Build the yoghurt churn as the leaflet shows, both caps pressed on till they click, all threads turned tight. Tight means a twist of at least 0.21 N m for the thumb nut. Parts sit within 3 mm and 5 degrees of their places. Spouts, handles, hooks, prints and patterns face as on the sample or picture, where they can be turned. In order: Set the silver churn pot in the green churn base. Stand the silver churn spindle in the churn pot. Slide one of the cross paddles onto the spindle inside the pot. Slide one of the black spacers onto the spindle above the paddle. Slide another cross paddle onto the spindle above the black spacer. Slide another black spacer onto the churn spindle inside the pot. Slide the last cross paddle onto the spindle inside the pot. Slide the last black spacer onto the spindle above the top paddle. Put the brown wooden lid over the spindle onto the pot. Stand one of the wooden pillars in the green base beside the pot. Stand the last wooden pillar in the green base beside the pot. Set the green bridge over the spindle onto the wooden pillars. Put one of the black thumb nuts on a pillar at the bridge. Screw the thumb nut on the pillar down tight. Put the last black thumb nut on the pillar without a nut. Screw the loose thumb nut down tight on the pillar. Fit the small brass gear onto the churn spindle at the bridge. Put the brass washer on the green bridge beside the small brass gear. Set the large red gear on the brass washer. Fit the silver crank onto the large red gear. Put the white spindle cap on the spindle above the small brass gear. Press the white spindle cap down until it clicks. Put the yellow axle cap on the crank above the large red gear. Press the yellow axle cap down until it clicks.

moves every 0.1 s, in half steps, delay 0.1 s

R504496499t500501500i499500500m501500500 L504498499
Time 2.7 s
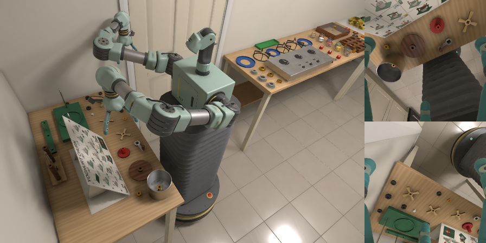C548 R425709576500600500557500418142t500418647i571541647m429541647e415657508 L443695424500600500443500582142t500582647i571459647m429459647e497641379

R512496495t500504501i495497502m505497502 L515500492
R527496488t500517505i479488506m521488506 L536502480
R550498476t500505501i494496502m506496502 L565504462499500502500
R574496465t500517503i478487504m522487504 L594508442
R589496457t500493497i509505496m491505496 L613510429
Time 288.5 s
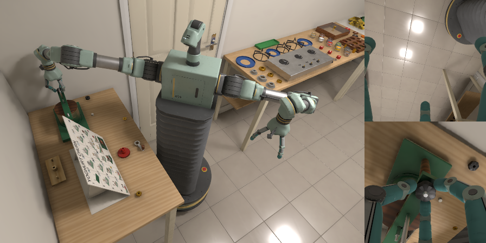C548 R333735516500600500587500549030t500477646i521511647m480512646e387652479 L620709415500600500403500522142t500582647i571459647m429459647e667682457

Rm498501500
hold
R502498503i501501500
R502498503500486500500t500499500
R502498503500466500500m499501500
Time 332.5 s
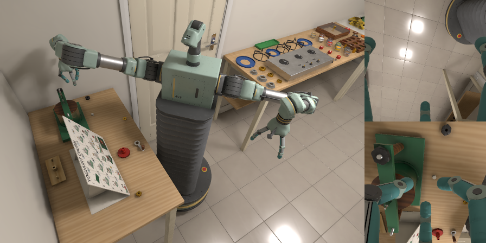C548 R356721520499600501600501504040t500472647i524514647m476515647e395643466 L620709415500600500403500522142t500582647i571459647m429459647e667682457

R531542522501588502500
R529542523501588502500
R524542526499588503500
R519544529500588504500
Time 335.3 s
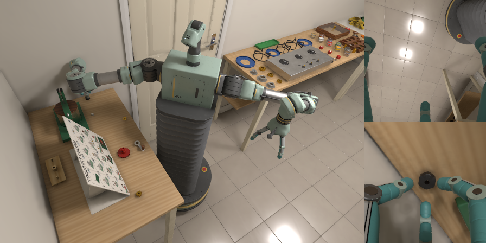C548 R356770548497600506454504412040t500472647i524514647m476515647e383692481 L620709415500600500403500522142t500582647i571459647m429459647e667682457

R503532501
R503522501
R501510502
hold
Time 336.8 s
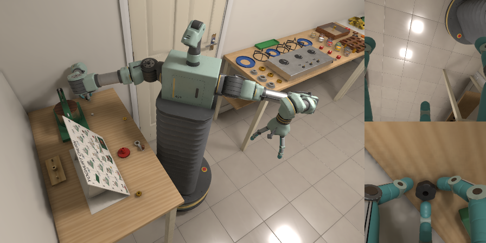C548 R356776547497600506454504411039t500473647i524513646m477514647e383695483 L620709415500600500403500522142t500582647i571459647m429459647e667682457

Rt500505500i496498500m504497500
Rt500505500i496498500m504497500
Rt500505500m505497500
Rt500503499i496498499m504497498
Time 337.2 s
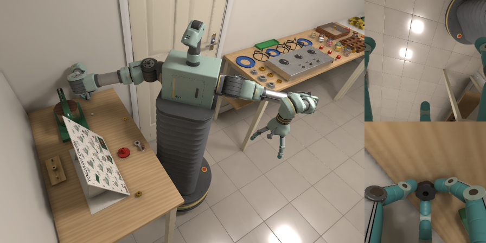C548 R356776547497600506454504411029t500479647i520511647m481511647e383695483 L620709415500600500403500522142t500582647i571459647m429459647e667682457

Rt500508496i490494495m511494494
Rt500513493i483490491m517490490
Rt500514493i483490490m518490490
Ri483490491
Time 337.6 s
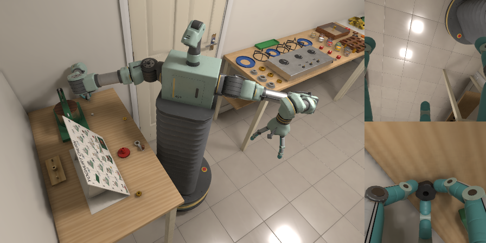C548 R356776547497600506454504412026t500480646i519511646m482510646e383695483 L620709415500600500403500522142t500582647i571459647m429459647e667682457

hold
hold
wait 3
R500476500498494501500
R501454497498486501500
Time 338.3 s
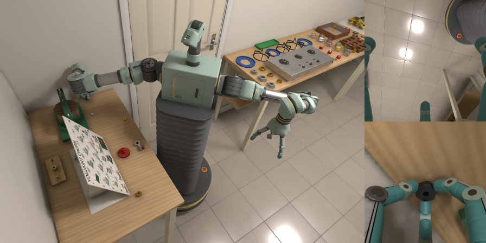C548 R356776547497600507454504411025t500480646i519511646m482510646e383695482 L620709415500600500403500522142t500582647i571459647m429459647e667682457

R503422489500468500500
R505402476501452497500
R506388462501438495500
R505382449500430496500
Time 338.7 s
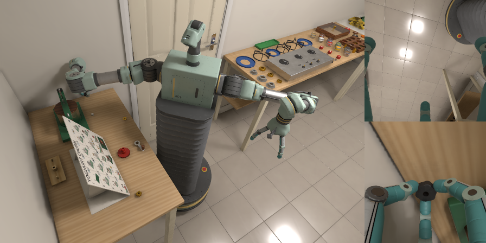C548 R356764545496600506471504405025t500480646i519511646m482510646e383690479 L620709415500600500403500522142t500582647i571459647m429459647e667682457

R506386439499428494500
R507392432500428496500
R508398422500428496500
R510402413500426496500
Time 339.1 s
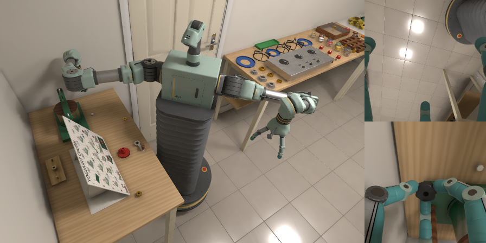C548 R357746535497600505510505401025t500480646i519511646m482510646e385679470 L620709415500600500403500522142t500582647i571459647m429459647e667682457

R511404406499424494500
R510406404499424494500
R510414404498428497500
R510426404498430497500
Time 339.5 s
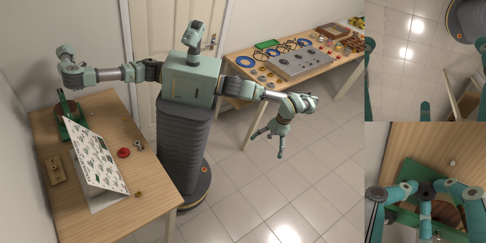C548 R358731519498600503551504414025t500480646i519511646m482510646e392665458 L620709415500600500403500522142t500582647i571459647m429459647e667682457

R511448399498432497500
R511468390498430497500
R512486380498428497500
R513496373498428497500
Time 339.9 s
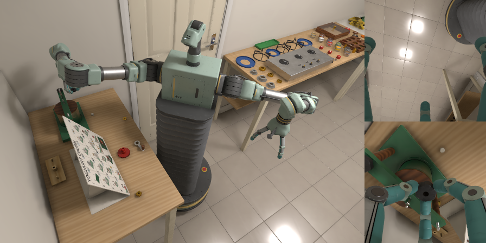C548 R360723502498600502580502440025t500480646i519511646m482510646e401654448 L620709415500600500403500522142t500582647i571459647m429459647e667682457

R512502369498426497500
R513506370498426497500
R513508377498430497500
R511510390497436499500
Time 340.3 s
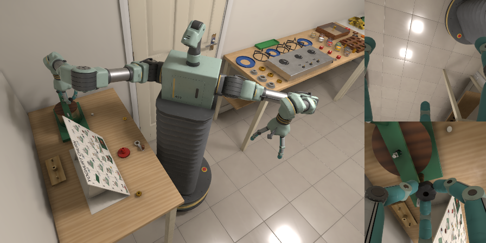C548 R362723480500600501597500478025t500480646i519511646m482510646e413650437 L620709415500600500403500522142t500582647i571459647m429459647e667682457

R508510410497452499500
R506512434497466499500
R503508461
hold
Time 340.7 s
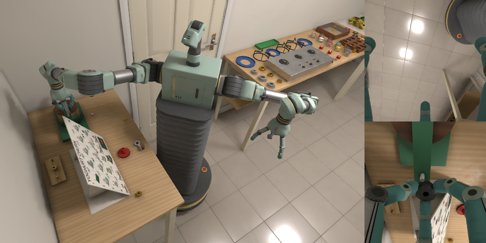C548 R364725466500600500600500505025t500480646i519511646m482510646e421649431 L620709415500600500403500522142t500582647i571459647m429459647e667682457

hold
hold
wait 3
R500498504
hold
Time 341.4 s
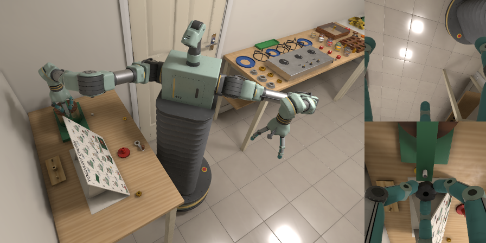C548 R364726464501600500600499506025t500480646i519511646m482510646e422649430 L620709415500600500403500522142t500582647i571459647m429459647e667682457

hold
R491512512498500504500
R484522521494500506500
R484524521
hold
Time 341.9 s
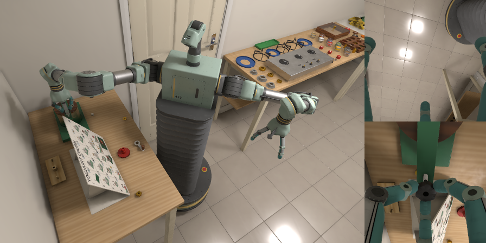C548 R362728466499600498600501506025t500480646i519511646m482510646e420650431 L621709415500600500403500522142t500582647i571459647m429459647e667682457

hold
hold
hold
Ri484489491m518491490
hold
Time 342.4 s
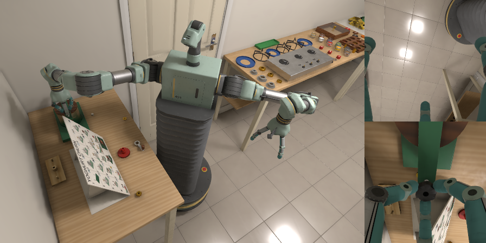C548 R361729467498600497600502506025t500480646i519511646m482510646e419651432 L620709415500600500403500522142t500582647i571459647m429459647e667682457

R501498502
R501500502
R503506501
R501510502i483490491m516491491
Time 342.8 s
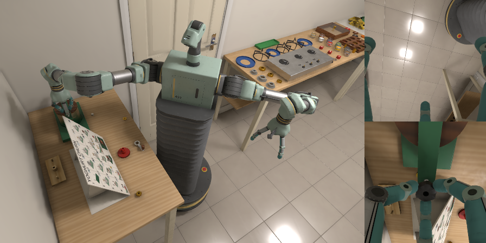C548 R361729467498600497600502506025t500480646i519510646m483511646e419651432 L620709415500600500403500522142t500582647i571459647m429459647e667682457

R501512502
R499512503
R499514503
R499514503
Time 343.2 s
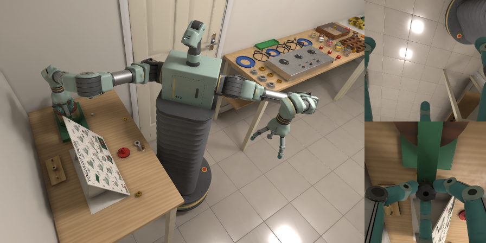C548 R362731466498600497600502506025t500480646i519510646m483511646e418652431 L620709415500600500403500522142t500582647i571459647m429459647e667682457

R501514502
R501512502
R501508502
R499504503
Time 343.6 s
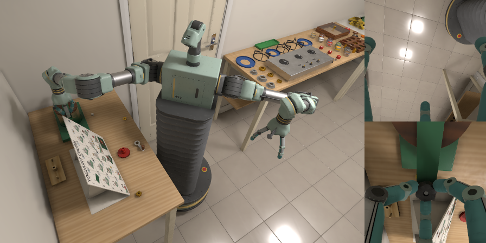C548 R362734466498600497600502506025t500480646i519510646m483511646e418654431 L620709415500600500403500522142t500582647i571459647m429459647e667682457

hold
hold
hold
hold
R499502503
hold
hold
R499498503
Ri483491491m516490492
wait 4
R499500503500546500500
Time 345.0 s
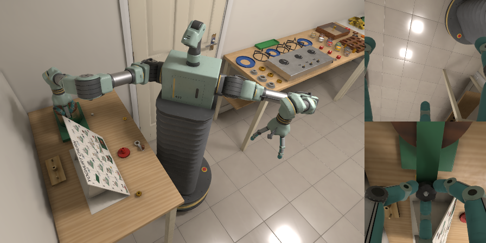C548 R362734466498600497600502506025t500481646i519511646m483511646e418654431 L620709415500600500403500522142t500582647i571459647m429459647e667682457

R499500503500590500500
R499500503500630500500
R498500501500640500500
R500500500500642500500
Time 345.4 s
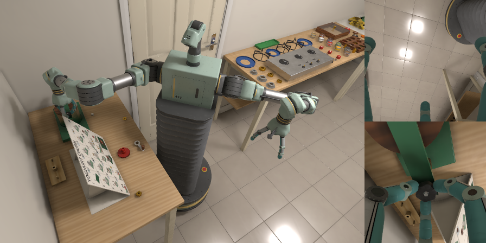C548 R362734467497600498592502460025t500481646i519511646m483511646e419660429 L620709415500600500403500522142t500582647i571459647m429459647e667682457

R501500502500644500500
R499500503500644500500
R499500503500644500500
R499500503500644500500
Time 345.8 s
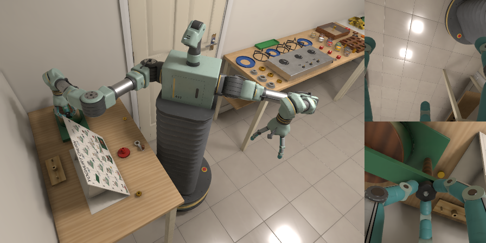C548 R362734467496600501535503406025t500480646i519511646m483511646e420673426 L620709415500600500403500522142t500582647i571459647m429459647e667682457

R501500502500644500500
R499500503500644500500
R498500501500644500500
R498500501500644500500
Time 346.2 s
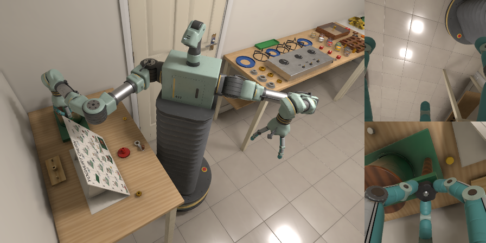C548 R362734467498600504456503410025t500480646i519511646m483511646e420684426 L620709415500600500403500522142t500582647i571459647m429459647e667682457

R498500501498644501500e487550517
R499500503498644501500
R498500501498636501500
R498500501500598500500
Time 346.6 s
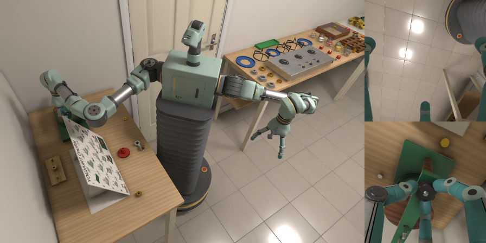C548 R362734467501600504405502470025t500480646i519510646m483510646e418693428 L621709415500600500403500522142t500582647i571459647m429459647e667682457

R498500501499554498500
hold
hold
R498500501498500501500
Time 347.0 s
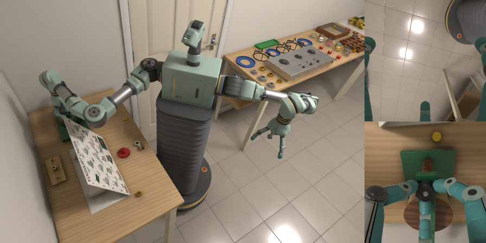C548 R362734467503600503400503503025t500480646i519510646m483510646e416696430 L621709415500600500403500522142t500582647i571459647m429459647e667682457

hold
hold
hold
R498500501498500501500t500507497i491496496m508495496
R498500501497496502500t500501500i499500500m501500500
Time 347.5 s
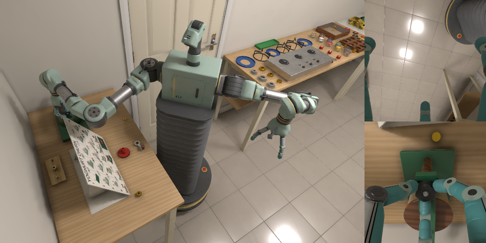C548 R362734467503600503400502503025t500480646i519510646m483510646e416696430 L621709415500600500403500522142t500582647i571459647m429459647e667682457

R498500501495478503500t500499500i501501500m499501500
R498500501495454503500t500497500i503501500m498502500
R498500501495418503500t500497500i503502500m497502500
R499498503497388502500t500497500
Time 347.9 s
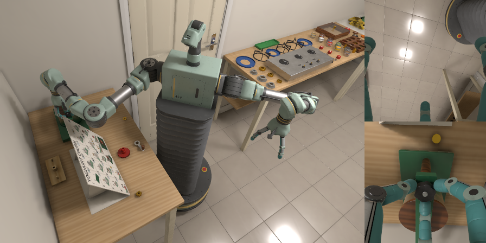C548 R362734466501600500401501489030t500477647i520511646m480512647e417695430 L620709415500600500403500522142t500582647i571459647m429459647e667682457

R500498504498366501500i501501500
R502496503501358502500
R501498502501354502500t500499500m499501500
R501498502500354500500i501500500m499501500
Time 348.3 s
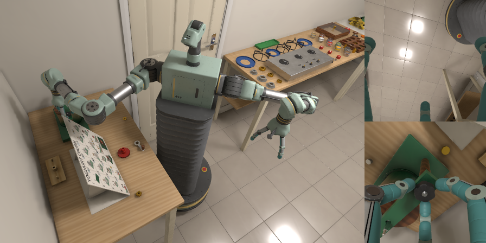C548 R362735467500600500433500426035t500475647i522513646m478513647e418687428 L620709415500600500403500522142t500582647i571459647m429459647e667682457

R499498503500354500500t500499500
R499498503500356500500t500499500i501501501m499500500e505432497
R499498503500356500500m499500500
R501498502500356500500
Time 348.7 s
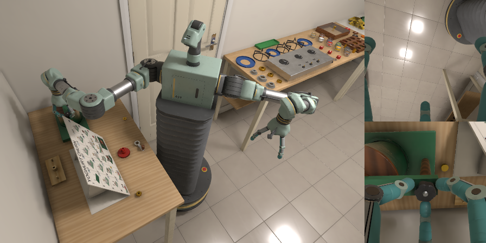C548 R362735467500600500509500400037t500474647i523513646m477513647e418677427 L620709415500600500403500522142t500582647i571459647m429459647e667682457

R501496502500354500500
R499496503500354500500
R499498503500354500500
R499498503500354500500
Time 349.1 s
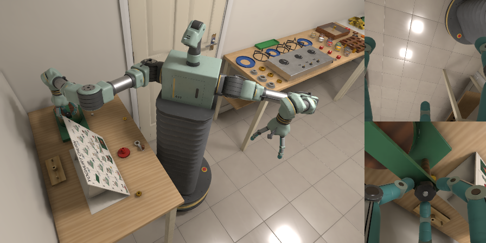C548 R362734467500600500579500438038t500473647i523514647m477513647e418666428 L620709415500600500403500522142t500582647i571459647m429459647e667682457

R499498503500356500500
R499498503498356501500e497428527
R499498503498356501500
R501498502498354501500
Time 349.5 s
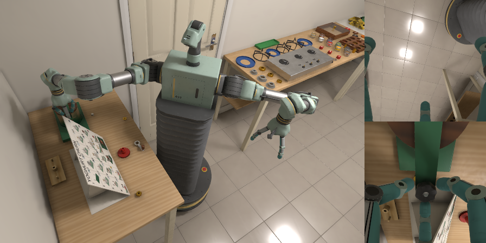C548 R362735467500600500599500515038t500473647i523514647m477513647e418655431 L620709415500600500403500522142t500582647i571459647m429459647e667682457

R501498502500354500500
R501498502500354500500
R499498503500356500500
R498498501500356500500
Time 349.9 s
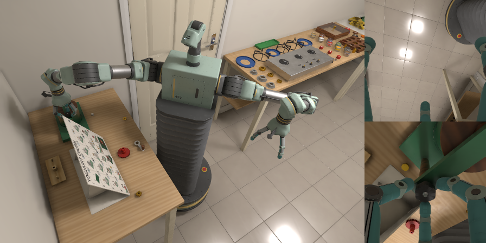C548 R362735467501600500557500582038t500473647i523514647m477513647e416643438 L620709415500600500403500522142t500582647i571459647m429459647e667682457

R498498501500354500500
R501498502500354500500
R501496502498354501500
R502498503498364501500e473440594
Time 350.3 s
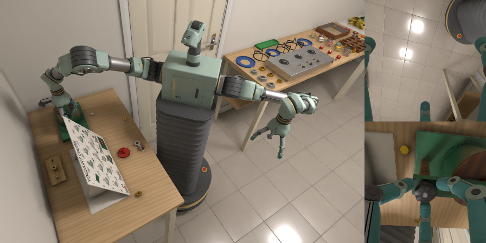C548 R362735467500600500478500598038t500473647i523514647m477513647e414633447 L620709415500600500403500522142t500582647i571459647m429459647e667682457

R501498502498400501500
R498498501
hold
hold
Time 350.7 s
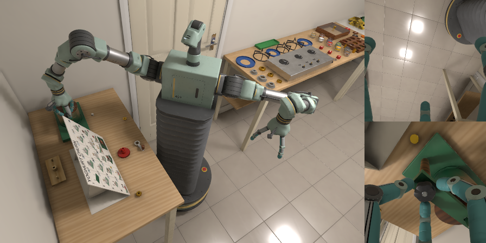C548 R362735467500600500431500573038t500473647i523514647m477513647e410625460 L620709415500600500403500522142t500582647i571459647m429459647e667682457

hold
hold
hold
R502498503500500500500
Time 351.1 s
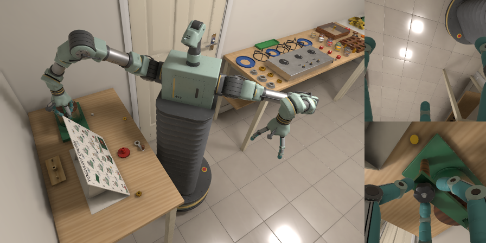C548 R361735466500600500431500572038t500473647i523514647m477513647e410625460 L620709415500600500403500522142t500582647i571459647m429459647e667682457

R503496505
hold
hold
hold
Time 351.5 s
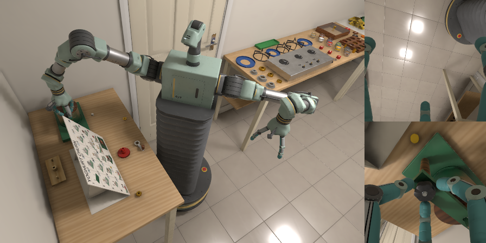C548 R362734467500600500431500572038t500473647i523514647m477513647e410625460 L620709415500600500403500522142t500582647i571459647m429459647e667682457

Rt500504500i496497500m504498500
Rt500505500i495497500e498498508
Rt500505500i495497500m504498500
Rt500505500i495497500m505497500
Rt500501500i497498500
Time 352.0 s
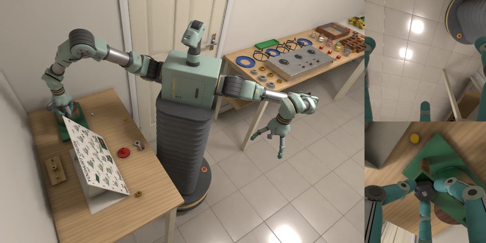C548 R362734467500600500431500572030t500477647i520511647m480512647e410624461 L620709415500600500403500522142t500582647i571459647m429459647e667682457

Rt500503499i496498498m503498499
Rt500508496i489494494m509495495
Rt500512495i486492492m513493493
R501498502500504500500e498500501
R501496502500520500500t500510496i487492494e499500498
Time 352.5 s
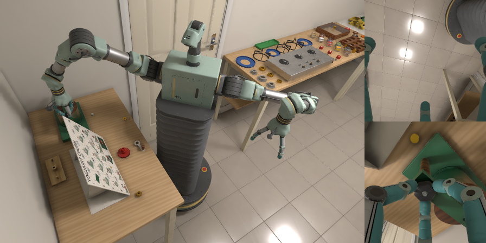C548 R362734467500600500431500572026t500479647i518510647m481510646e410624462 L620709415500600500403500522142t500582647i571459647m429459647e667682457

R502496503500544500500
R500496504500580500500
R499498503500612500500
R501498502500634500500
